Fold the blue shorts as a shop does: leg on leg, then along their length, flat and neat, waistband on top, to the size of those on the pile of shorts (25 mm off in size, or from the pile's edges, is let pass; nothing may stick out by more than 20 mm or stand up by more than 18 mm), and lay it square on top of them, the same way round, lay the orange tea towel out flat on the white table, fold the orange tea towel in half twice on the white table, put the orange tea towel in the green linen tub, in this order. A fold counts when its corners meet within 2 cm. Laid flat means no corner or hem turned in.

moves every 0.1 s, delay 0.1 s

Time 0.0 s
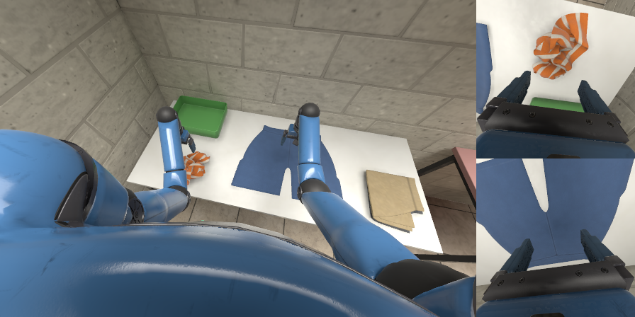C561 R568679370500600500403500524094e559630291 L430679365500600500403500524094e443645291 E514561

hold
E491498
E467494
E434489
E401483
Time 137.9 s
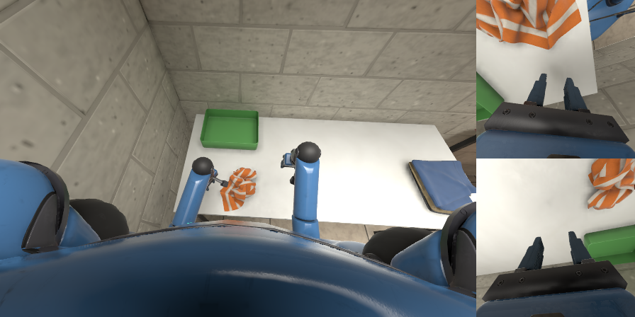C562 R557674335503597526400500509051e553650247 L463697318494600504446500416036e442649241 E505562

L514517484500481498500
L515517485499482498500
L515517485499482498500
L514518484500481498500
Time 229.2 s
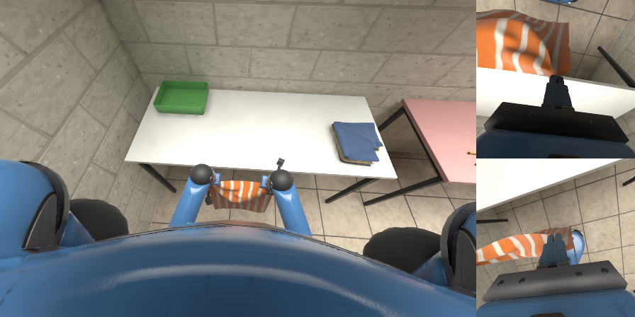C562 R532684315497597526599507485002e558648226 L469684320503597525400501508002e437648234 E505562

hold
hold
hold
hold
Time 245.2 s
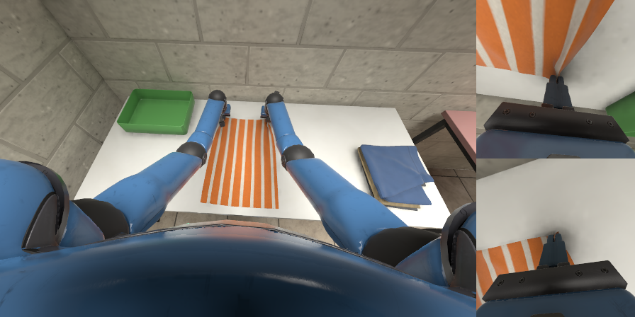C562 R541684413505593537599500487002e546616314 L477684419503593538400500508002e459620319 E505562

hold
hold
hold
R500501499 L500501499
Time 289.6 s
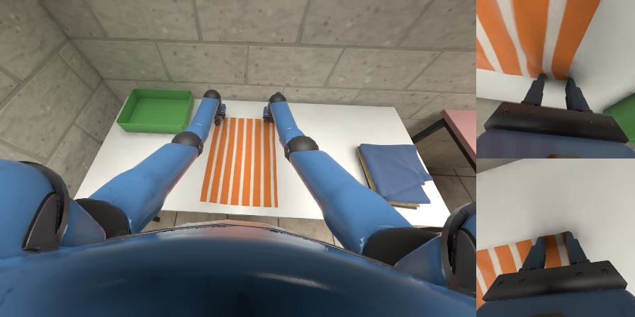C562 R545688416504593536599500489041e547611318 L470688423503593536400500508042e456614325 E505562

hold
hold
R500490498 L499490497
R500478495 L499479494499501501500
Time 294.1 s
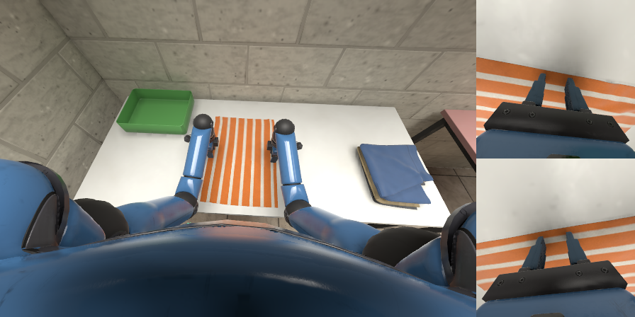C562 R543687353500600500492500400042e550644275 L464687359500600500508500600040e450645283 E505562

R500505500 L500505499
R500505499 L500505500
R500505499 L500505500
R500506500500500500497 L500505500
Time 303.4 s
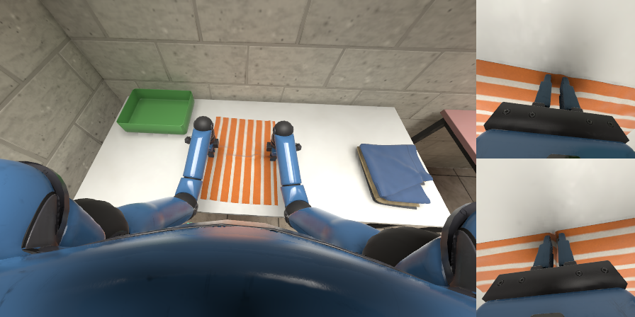C562 R543689354500600500492500400015e550644275 L464689360500600500508500600020e450645283 E505562

hold
R500504500500500501495 L500505501500500500494
hold
R500504500499500500497 L500504500
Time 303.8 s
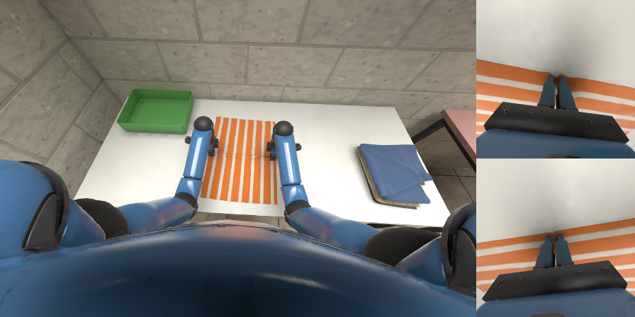C562 R543689354500600501492501400010e550644275 L464689360500600500508500600010e450645283 E505562

hold
R500504500500500500504
hold
hold
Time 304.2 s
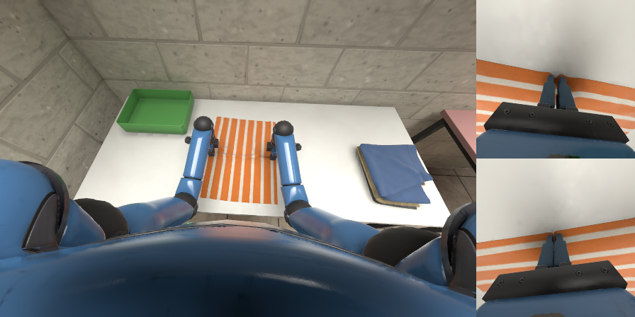C562 R543689353500600500492500400006e550644275 L464689360500600500508500600010e450645282 E505562

hold
hold
hold
R500504500499500500497 L500504500500500500497
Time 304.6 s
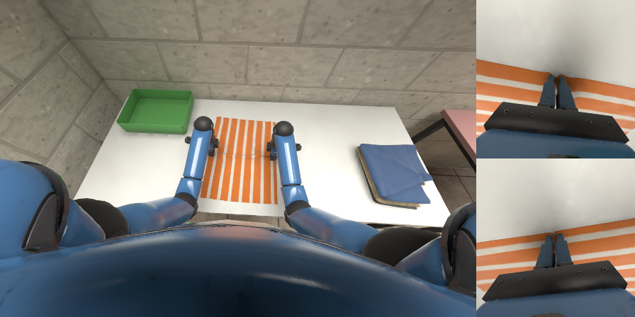C562 R543689353500600501492501400009e550644275 L464689360500600501508499600010e450645282 E505562

hold
hold
hold
L500504501499500500495
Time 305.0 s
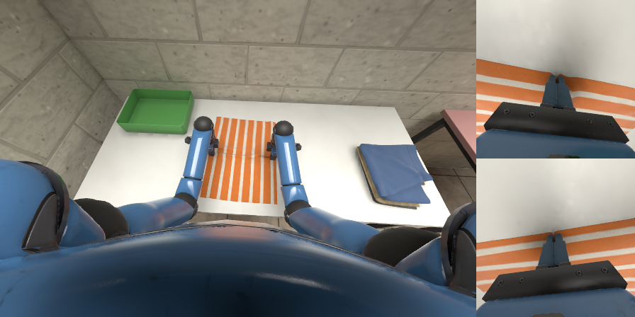C562 R543689353500600500492500400004e550644275 L464689360500600501508499600005e450645282 E505562

hold
hold
hold
hold
hold
hold
hold
hold
hold
hold
hold
hold
R500505500
hold
R500504500
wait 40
L500498501
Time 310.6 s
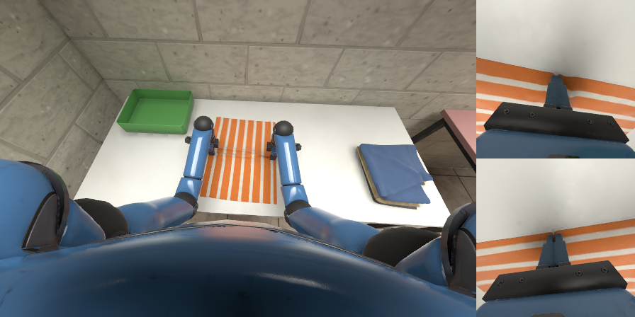C562 R543689354500600500492500400004e550644275 L464689360500600500508500600000e450645283 E505562

L500493501500499500524
L500492503
L500495504500500500540
L500498505500500500540
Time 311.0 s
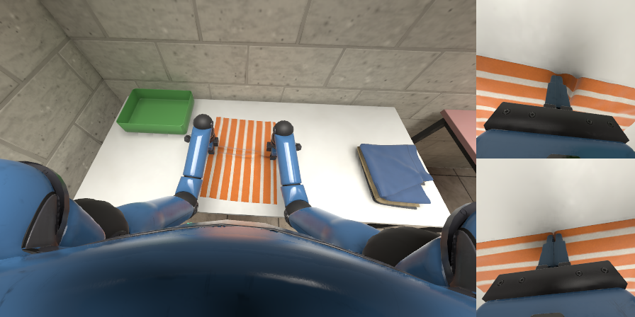C562 R543689353500600500492500400004e550644275 L464686360500600500507500600003e451645283 E505562

L500500505500500500540
L500500504500500500539
L501500503
L501500502
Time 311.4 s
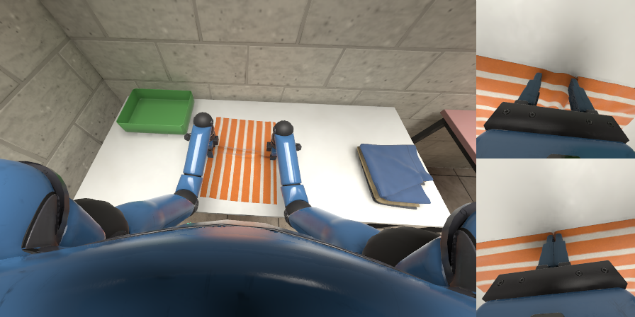C562 R543689353500600500492500400004e550644275 L464686362500600500507500600061e451644285 E505562

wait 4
L500501501
hold
hold
L500500501
hold
hold
L500494500
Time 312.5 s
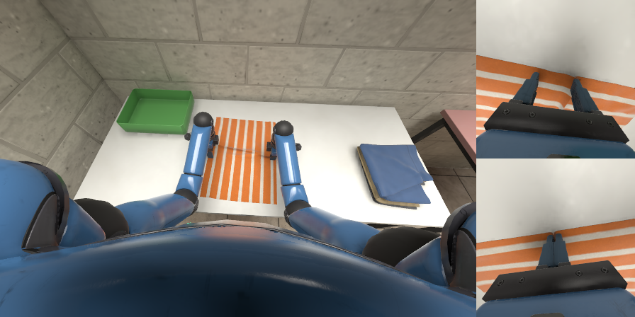C562 R543689353500600500492500400004e550644275 L464686362500600500507500600064e451644285 E505562

L500488499
L500486499
L501487500
L501492500499500500500
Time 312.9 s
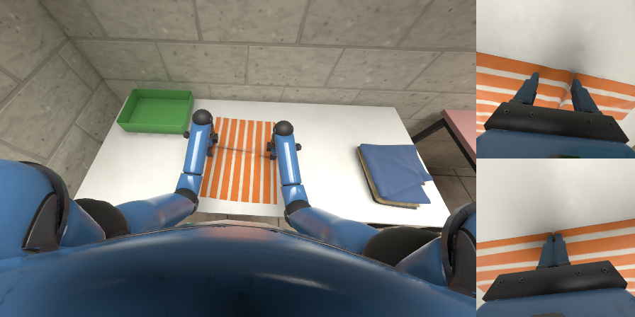C562 R543689353500600500492500400004e550644275 L464681362500600500507500600064e451644286 E505562

L500498500
hold
hold
L500504501500500500511
L501507502500500500522
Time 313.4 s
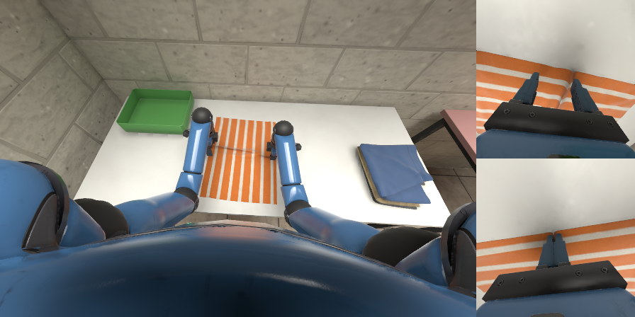C562 R543689353500600500492500400004e550644275 L464680362500600500507500600064e451643287 E505562

L501509503
L500508503
L500505502
hold
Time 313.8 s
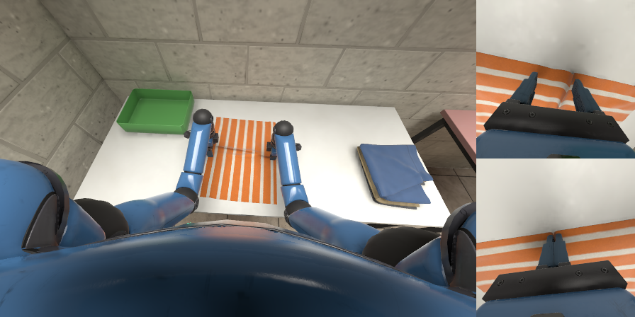C562 R543689353500600500492500400004e550644275 L464683363500600500507500600076e451643287 E505562

hold
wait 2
L500502500
L500504500
L500505500
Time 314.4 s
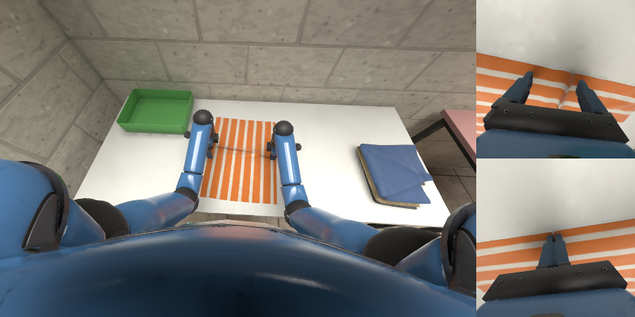C562 R543689353500600500492500400004e550644275 L464684363500600500507500600086e451643286 E505562

L500506501
L500506501
L500506500
L500506500501501500500
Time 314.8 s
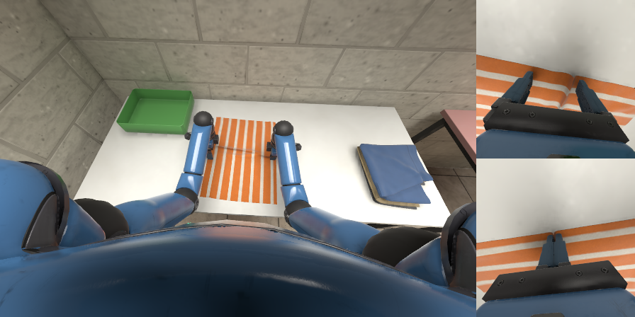C562 R543689353500600500492500400004e550644275 L464686363500600500507500600086e451644286 E505562

L500505501
L500505501
L500505500
L500506500
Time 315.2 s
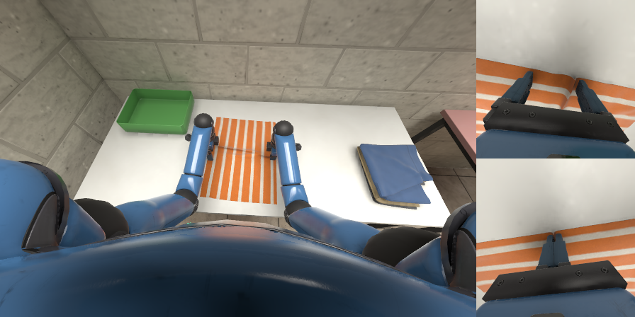C562 R543689353500600500492500400004e550644275 L464688363500600501508499600086e451644285 E505562

R500500501 L500500501
hold
R500501501500500500495
hold
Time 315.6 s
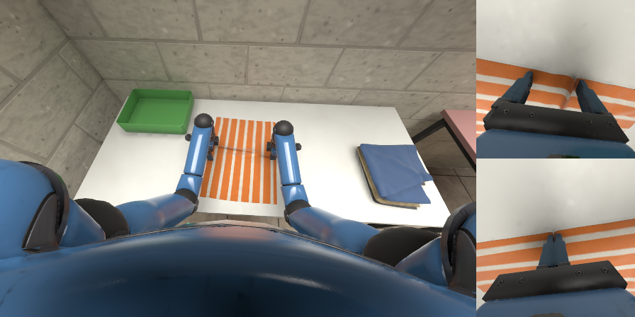C562 R543689353500600500492500400003e550644275 L464689363500600500508500600086e451644285 E505562

hold
hold
hold
L501502500
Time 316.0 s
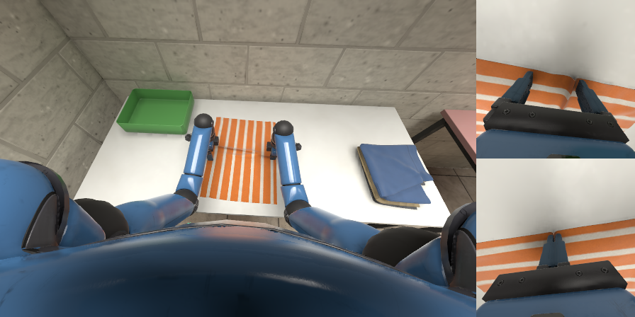C562 R543689353500600500492500400002e550644275 L464689363500600500508500600086e451644285 E505562

R500502500 L501503500
R500503500 L500504500
L500504500
hold
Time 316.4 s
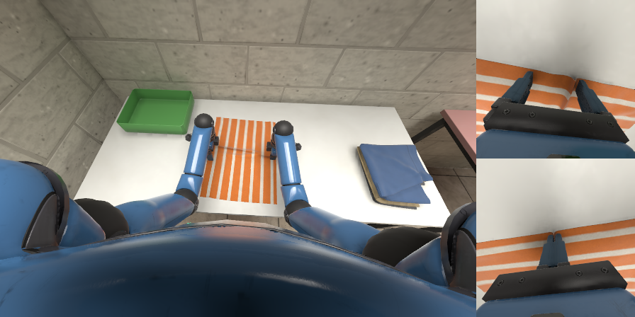C562 R543689354500600500492500400002e550644275 L464689363500600500508500600086e451644286 E505562

R500504500 L500504500500500500492
L500504499
L500504498501500500490
R500503500
L500504498
hold
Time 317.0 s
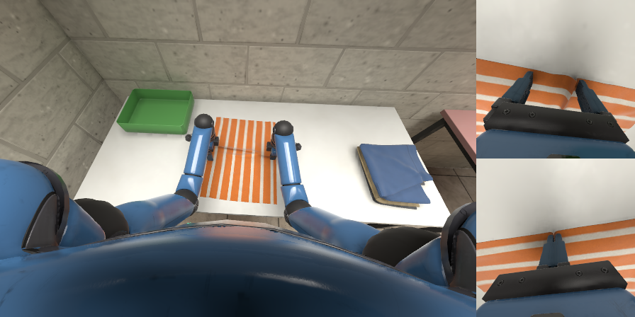C562 R543689354500600500492500400002e550644275 L464689363500600500508500600086e451644285 E505562

L500504498
L500504498500500500490
R500504500 L500504498500500500490
L500504499500500500490
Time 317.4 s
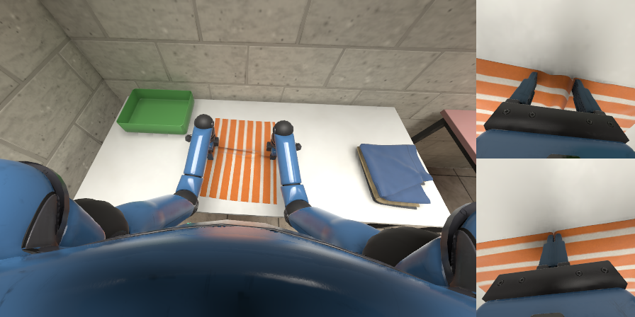C562 R543689354500600500492500400002e550644276 L464689362500600500508500600069e451644285 E505562

L500504499500500500490
L500504499500500500490
R500503500500500500510 L500504498500500500490
R500503500500500500507 L500504498500500500490
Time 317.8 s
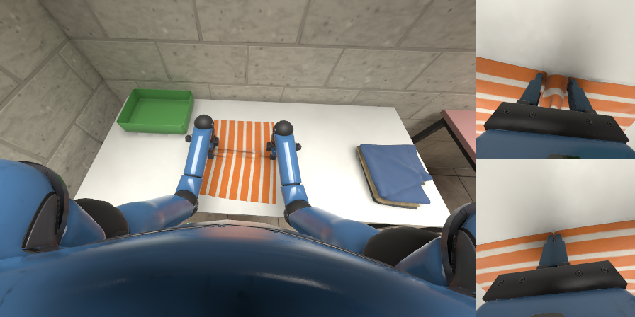C562 R543689354500600500492500400002e550644276 L464689362500600500508500600050e451644284 E505562

L500504498500500500490
L500504498500500500490
L500504498500500500490
L500504498500500500490
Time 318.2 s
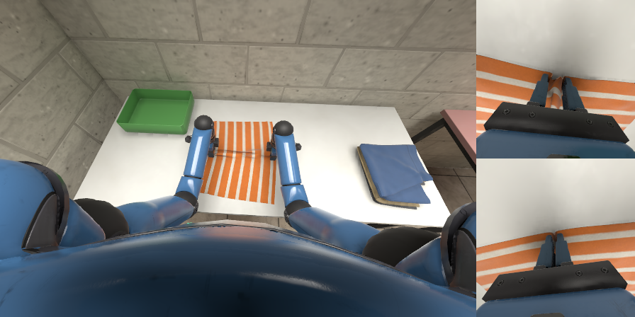C562 R543689354500600500492501400009e550644275 L464689361500600500508500600030e451645283 E505562

R500503500499500500495 L500504498500500500490
L500504498500500500490
L499504498500500500491
R500504500 L499504499500500500493
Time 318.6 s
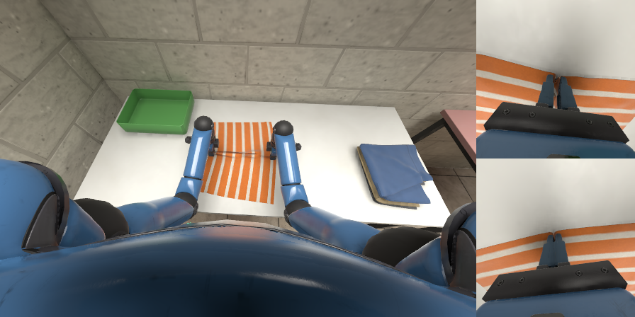C562 R543689354501600500492500400003e550644276 L464689360500600501508499600013e450645282 E505562

L500504499499500500494
hold
hold
R500503500
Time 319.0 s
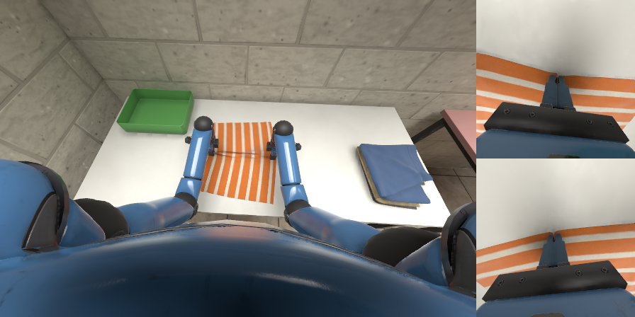C562 R543689354501600500492500400003e550644276 L464689360500600501508499600005e450645282 E505562

L500504500500500500490
hold
hold
hold
R499492500503500500500
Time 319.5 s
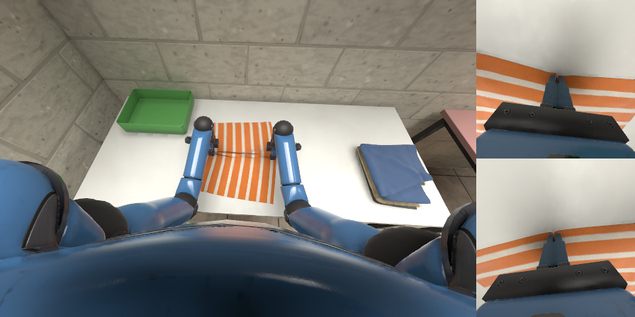C562 R543689354501600500492500400003e550644276 L464689360500600501508499600005e450645282 E505562

R499480500506500500500
R498474501508500500500
R498473501508500500500
R498473501507500499500
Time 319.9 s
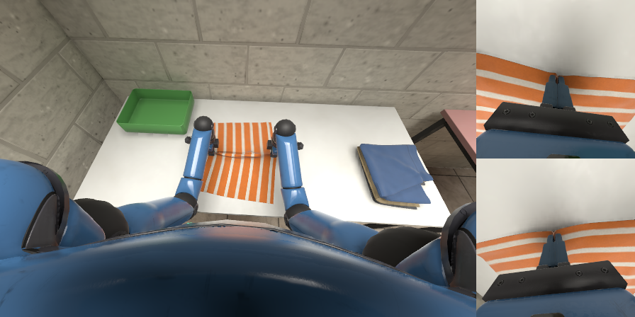C562 R542680353500600510492510401003e550645272 L464689360500600501508499600005e450645282 E505562

R499476501506500499500
R499486501504500500500
R500496500
hold
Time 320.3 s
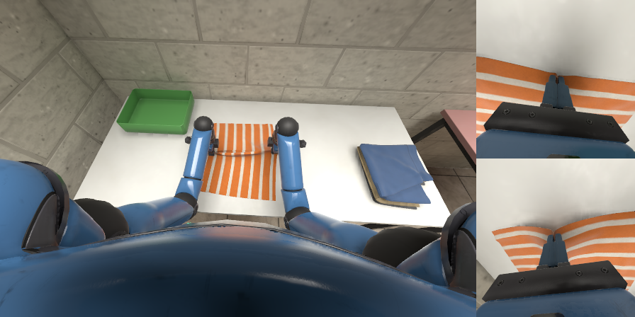C562 R541672353501598517493517402003e549646271 L464689360500600501508499600005e450645282 E505562

R501500501
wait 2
L499503499
L499503500500500500510
L499503500500499500507
hold
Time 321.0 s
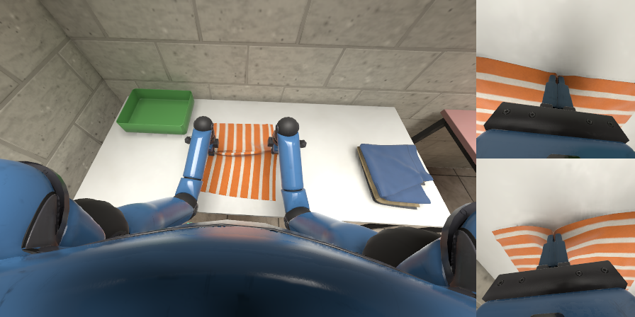C562 R541672353501599517493517402003e549646270 L464689360500600501508499600005e450645282 E505562

hold
L500503499499501500508
L499504499
L499504499500500500500
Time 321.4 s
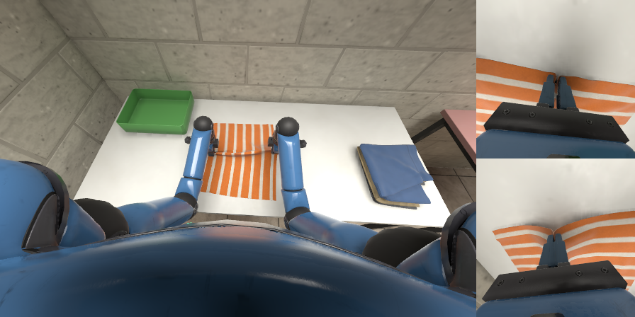C562 R542672353501598517493517402003e549646271 L464689360500600500508500600013e450645282 E505562

hold
L500503499500500500512
hold
L499504499
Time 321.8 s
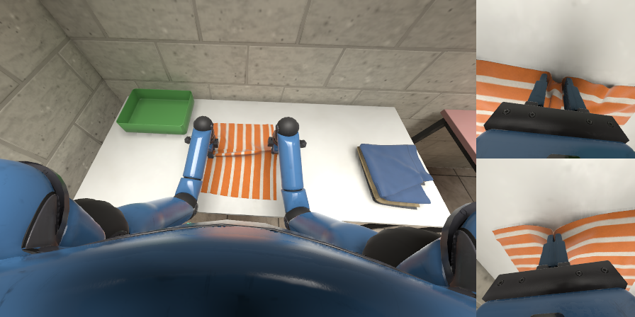C562 R542672353501598517493517402003e549646270 L464689360500600501508499600034e450645282 E505562

hold
L499503499
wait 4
R498491501503500500500
R496482501507500499500
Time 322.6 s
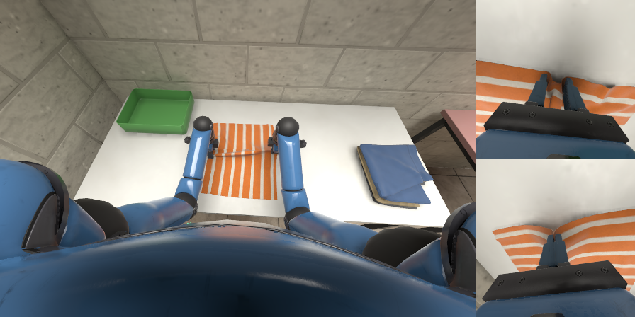C562 R542672353501599517493517402003e549646271 L463689360500600501508499600034e450645282 E505562

R495480500508500499500
R495480500507500499500
R496480501507500499500
R497482501507500499500
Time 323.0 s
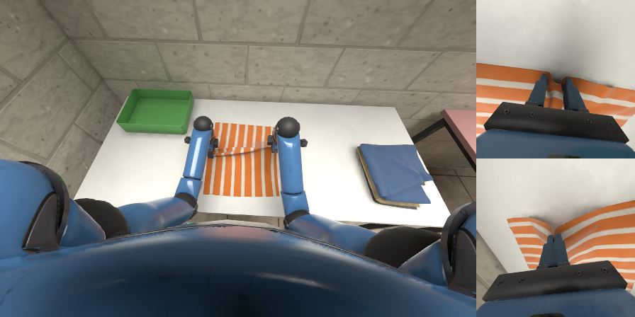C562 R540663354502596528493528404003e549646269 L463689360500600501508499600034e450645282 E505562

R498489501504500500500
hold
R500499501
hold
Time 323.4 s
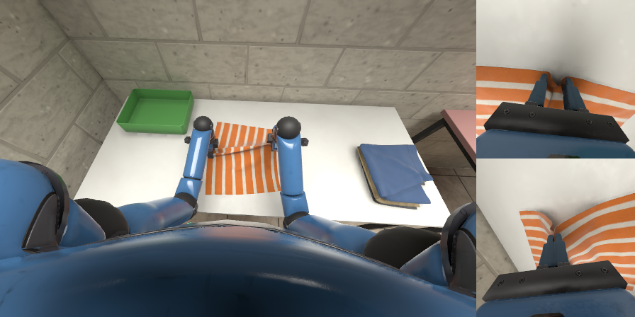C562 R539658354503594534493534406003e548646268 L464689360500600501508499600034e450645282 E505562

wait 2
L500503499500500500509
hold
L499504499
hold
L499503499
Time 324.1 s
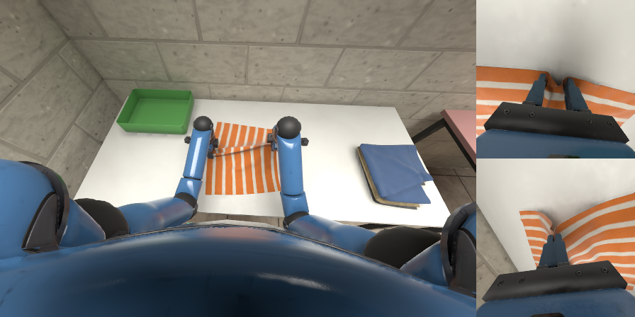C562 R539658354503594534493534406003e548646268 L463689360500600501508499600043e450645282 E505562

hold
L500503499500500500510
L499504499
L499503499500500500509
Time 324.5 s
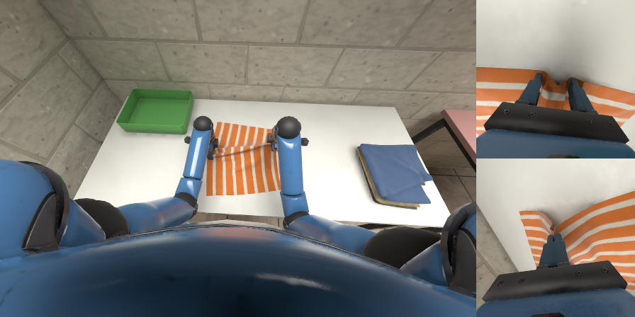C562 R539658354503594534493534406003e548646268 L464689360500600501508499600053e450645282 E505562

hold
hold
L499504499
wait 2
L499503499500500500492
hold
L499504499500500500491
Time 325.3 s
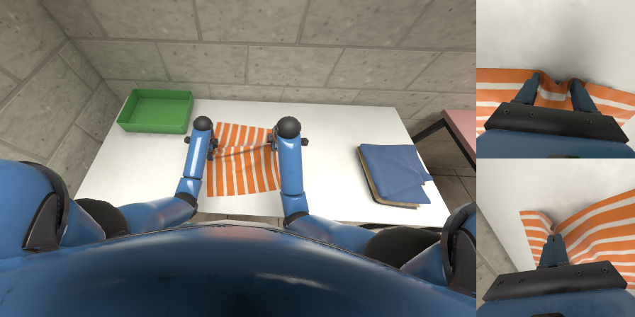C562 R539658354502594534493534406003e548646268 L463689360500600500508500600062e450645282 E505562

hold
hold
L499503500
L499503500500500501491
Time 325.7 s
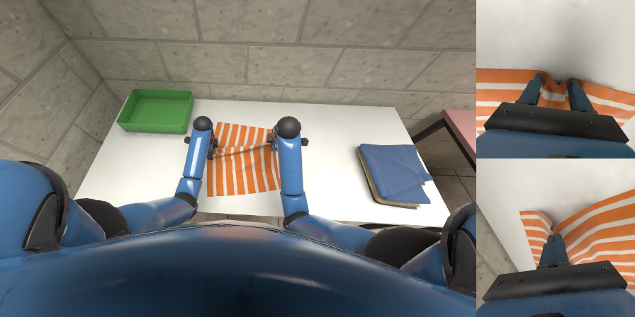C562 R539658354502594534493534406003e548646268 L463689360500600500508500600053e450645282 E505562

hold
hold
hold
L499504499500500500490
hold
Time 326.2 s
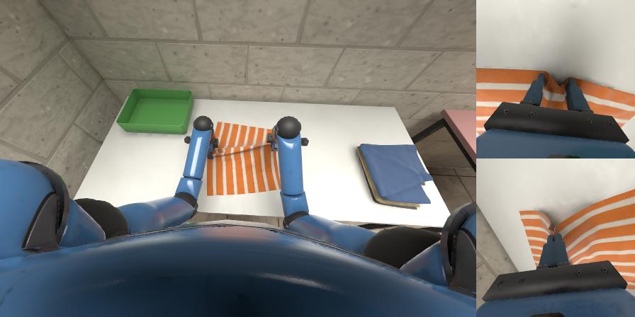C562 R539658354503594534493534406003e548646268 L463689360500600500508500600044e450645282 E505562

L499503499
hold
L499503500500500500492
hold
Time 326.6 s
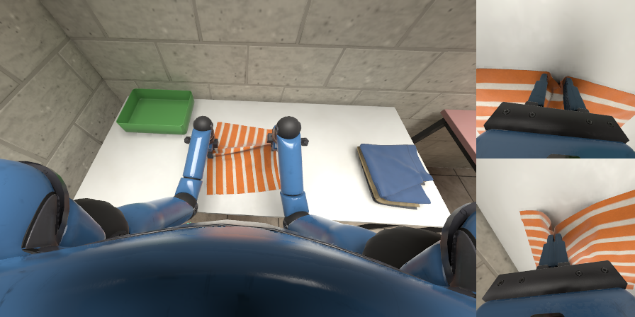C562 R539658354503594534493534406003e548646268 L463689359500600500508500600027e450645282 E505562

L499504499
L499503499
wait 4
L499504500500500500511
hold
hold
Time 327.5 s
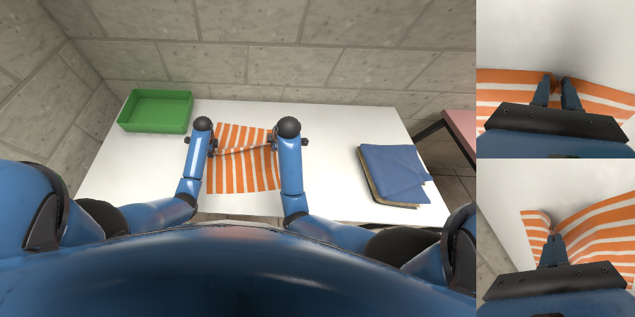C562 R539658354503594534493534406003e548646268 L463689359500600500508500600026e450645282 E505562

L499503499
hold
hold
L499504499500500500511
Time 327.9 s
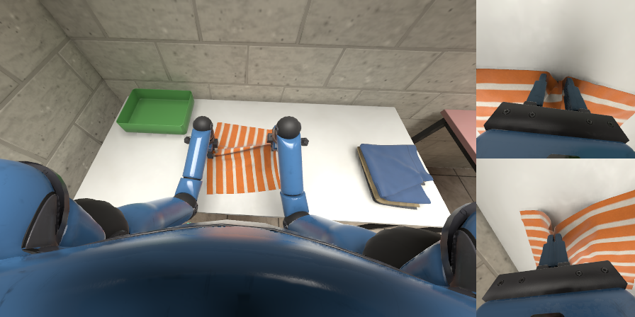C562 R539658354503594534493534406003e548646268 L463689359500600500508500600037e450645282 E505562

hold
L499503499
hold
hold
hold
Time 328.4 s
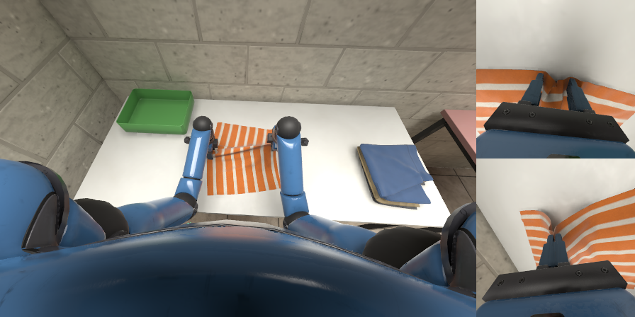C562 R539658354502594534493534406003e548646268 L463689359500600500508500600048e450645282 E505562

hold
hold
hold
L499504499
hold
L499503499
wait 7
L499504499
hold
L499503499
hold
hold
hold
hold
hold
hold
L499504499
hold
L499503499
hold
hold
hold
